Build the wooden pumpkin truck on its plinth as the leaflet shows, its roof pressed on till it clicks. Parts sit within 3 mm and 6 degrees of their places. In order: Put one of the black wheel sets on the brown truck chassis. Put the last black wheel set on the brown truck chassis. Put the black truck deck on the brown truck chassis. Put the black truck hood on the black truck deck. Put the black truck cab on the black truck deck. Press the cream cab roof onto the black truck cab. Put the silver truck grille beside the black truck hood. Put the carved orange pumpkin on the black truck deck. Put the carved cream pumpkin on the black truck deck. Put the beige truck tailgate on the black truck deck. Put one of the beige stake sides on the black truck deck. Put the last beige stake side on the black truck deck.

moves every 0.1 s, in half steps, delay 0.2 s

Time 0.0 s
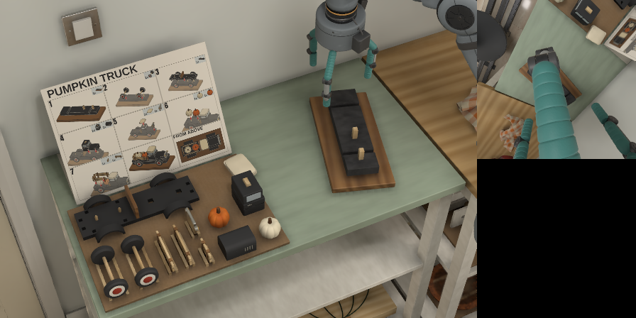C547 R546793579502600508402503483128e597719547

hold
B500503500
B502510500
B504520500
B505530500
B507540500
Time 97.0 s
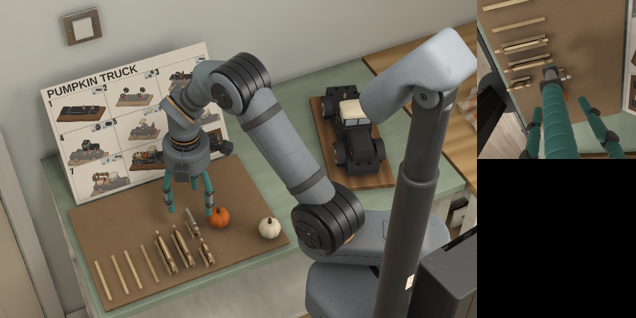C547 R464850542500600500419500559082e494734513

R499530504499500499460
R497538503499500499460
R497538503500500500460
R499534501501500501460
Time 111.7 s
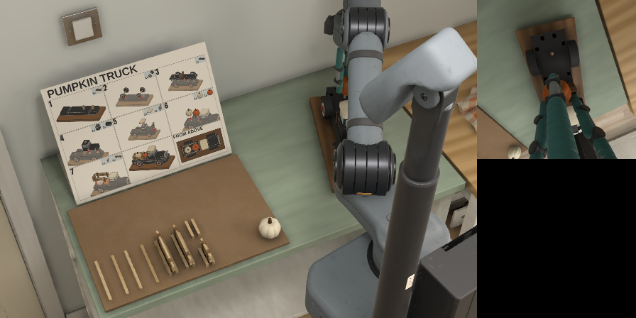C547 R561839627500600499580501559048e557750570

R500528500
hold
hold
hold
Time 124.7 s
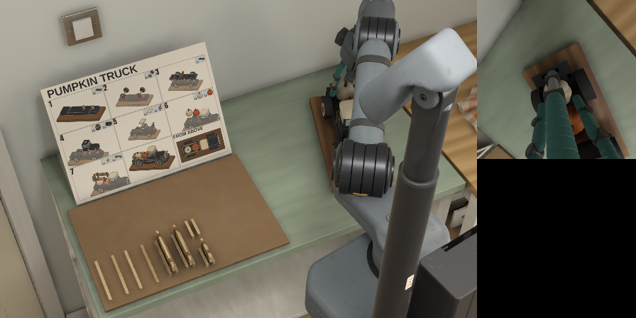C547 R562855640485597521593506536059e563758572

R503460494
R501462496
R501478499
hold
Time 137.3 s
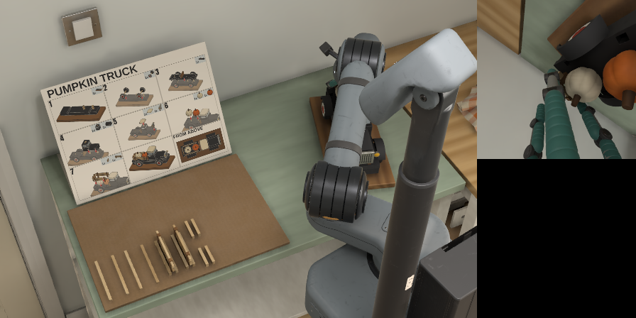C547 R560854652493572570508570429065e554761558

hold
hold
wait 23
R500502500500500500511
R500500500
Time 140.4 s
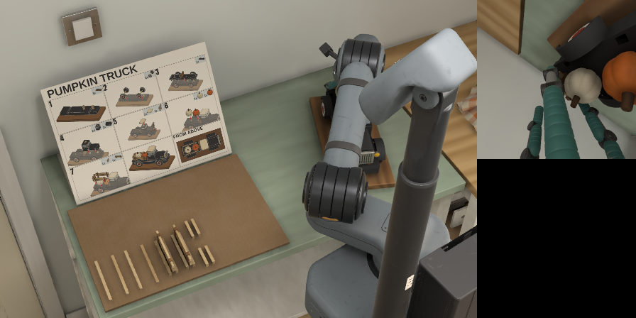C547 R560854652493571570508570429076e554762557

R501462484
R497446477
R490438473499500501500
R474430464499500504500
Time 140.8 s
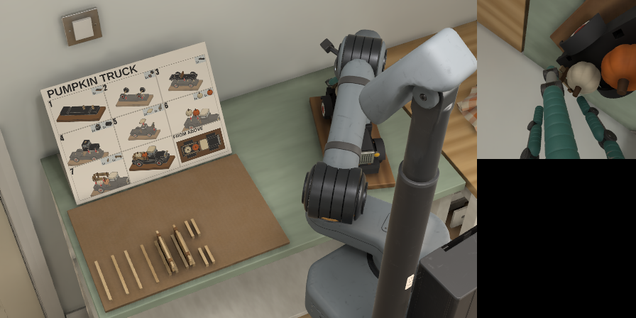C547 R560848650493571570508570429076e554758555

R457428450496498507500
R438444432490496510500
R427468421486494512500
R421488415480492512500
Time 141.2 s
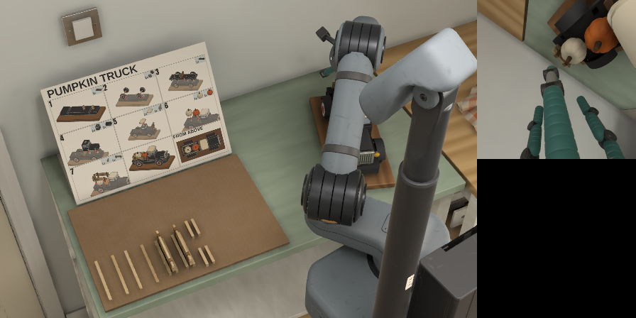C547 R554833641490572569506570428076e551743547

R418500415479492513500
R419508414478492512500
R419512411478490512500
R421512409476490510500
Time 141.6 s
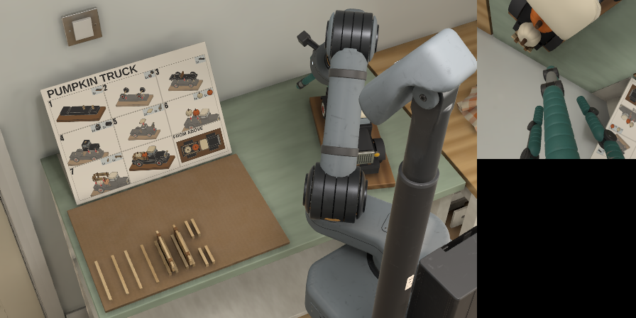C547 R537830623481578559504561421076e545730539

R421514409475490509500
R419514411475488506500
R419516411476486505500
R421516409476486502500
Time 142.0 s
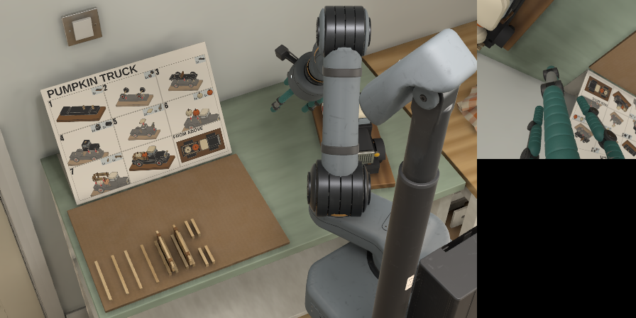C547 R521832604473585544506547412076e541723534

R421516409475484500500
R421516409477482498500
R424516409477480495500
R424516409480478492500
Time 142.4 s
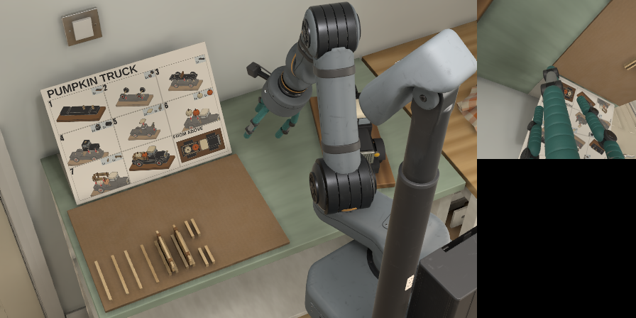C547 R504835585469591527515533407076e535720531

R426516412483476489500
R424516412486474486500
R424516412487474485500
R425518414491472483500
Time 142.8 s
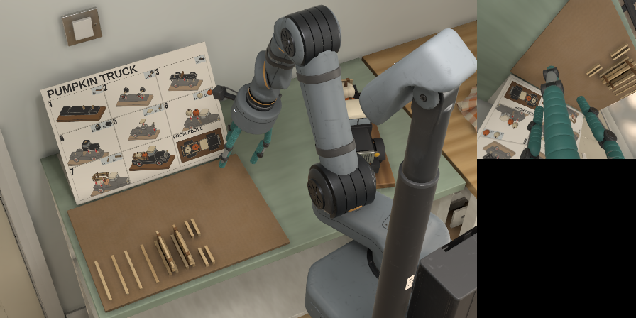C547 R488838566473596509533518407076e525720528

R426518415496470485500
R426518415498468484500
R428520416500466486500
R428524416503466486500
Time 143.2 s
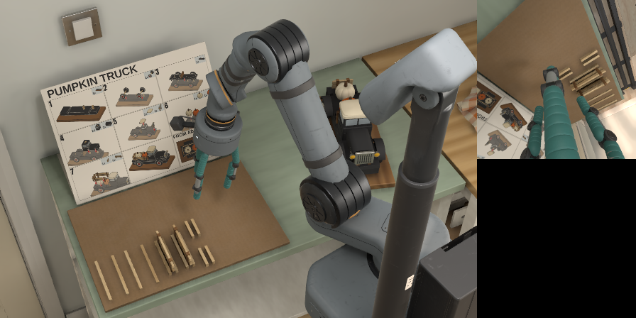C547 R474841550482598500551509414076e511723521

R427526418504468487500
R431526422504470490500
R439526430504474490500
R458532454503482494500
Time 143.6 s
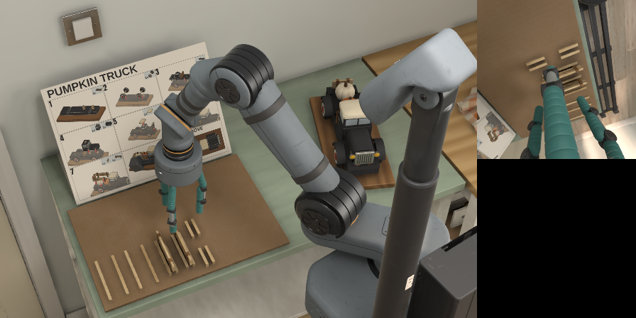C547 R456847530495600499573503432076e495728511

R477536475500492497500
R491524492500498500500
hold
hold
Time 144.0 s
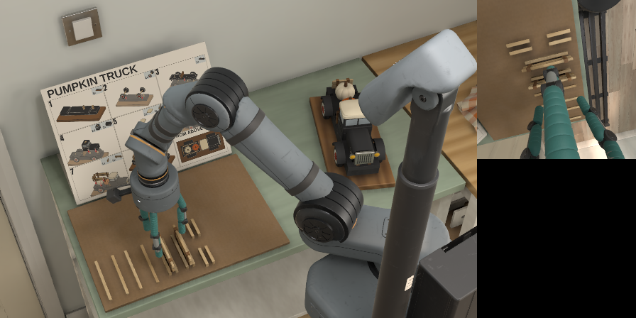C547 R449853521500600500580500440076e484735504

hold
R501504501500500500460
R500508500500498500460
R500510500500498500460
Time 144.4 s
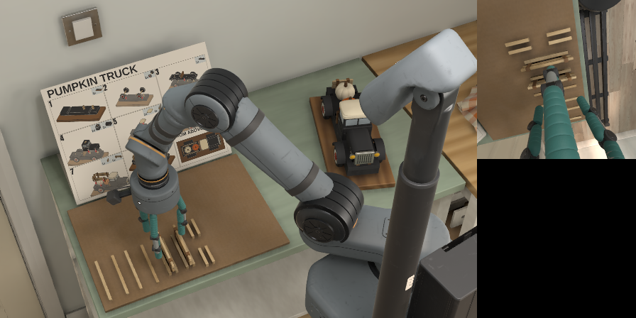C547 R448854520499600500580501441076e484735504

R500510500499500501460
R499514501499500501460
R501518501499500499467
R500524500
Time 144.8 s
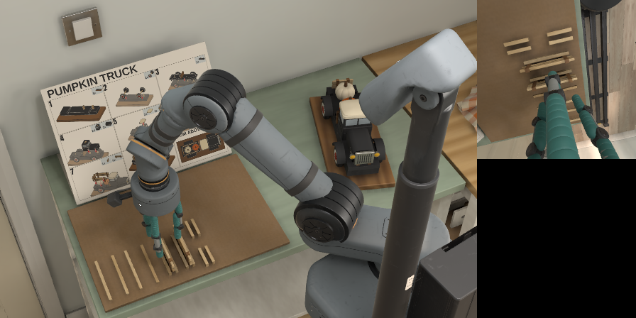C547 R448856520499600500581501441057e483737504

R500530500
R500534500
R499532501
R497518500
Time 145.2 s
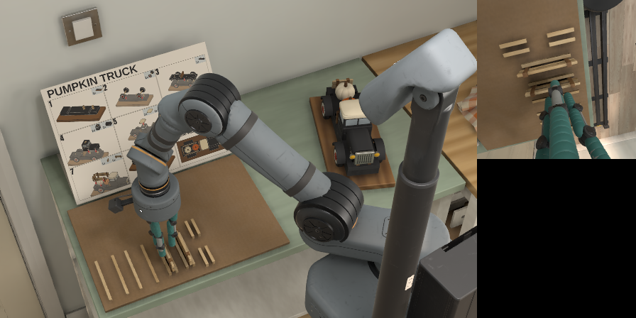C547 R448861521500600499581499441024e481740506

R500506500
hold
hold
R500502500501500501476
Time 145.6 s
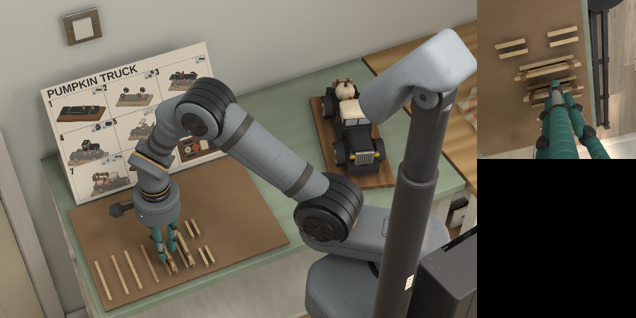C547 R448866521500600499581500441024e479743507

R500506500
hold
hold
hold
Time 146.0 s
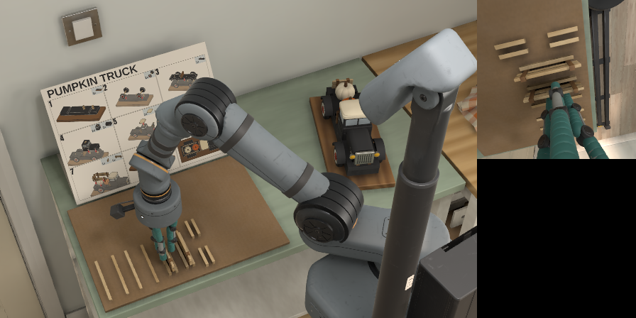C547 R448866521499600500581500441015e479743506

R500496500
R500482500
R501464501
R510448510
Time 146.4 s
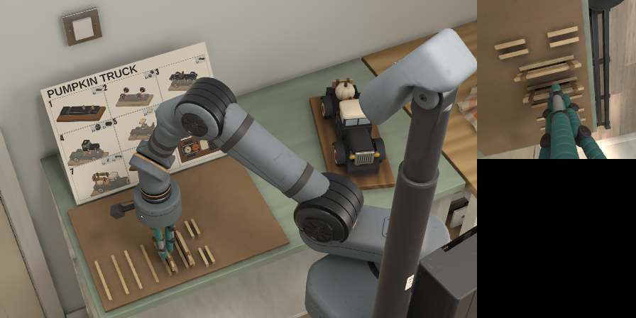C547 R448866521499600500581501441010e479743506

R523438522500502500500
R540438542499504499500
R556442560499506499500
R566454572499506499500
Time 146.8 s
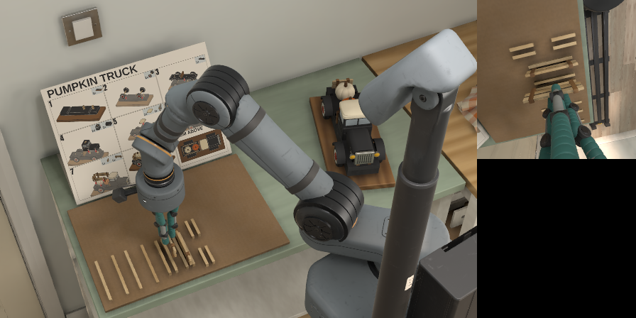C547 R452854524498600500580501440010e485736506

R572468578500506497500
R573478579500506497500
R575482581500506497500
R575484581501506499500
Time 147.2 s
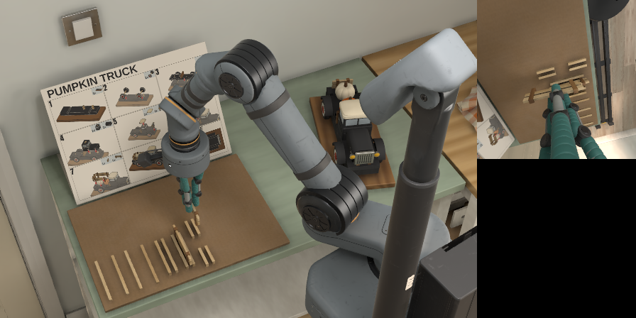C547 R466845540499600500578501437010e497728514

R576486582500508500500
R575486581500508500500
R573488582501506499500
R575490584501506499500
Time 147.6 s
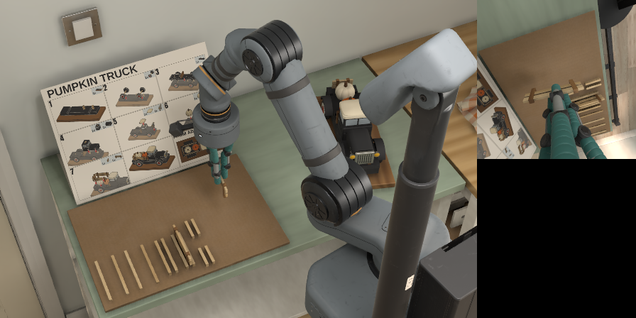C547 R482841557499600500574500433010e508725524

R575490581499506499500
R576490582500506500500
R576492582501506499500
R575492581501508499500
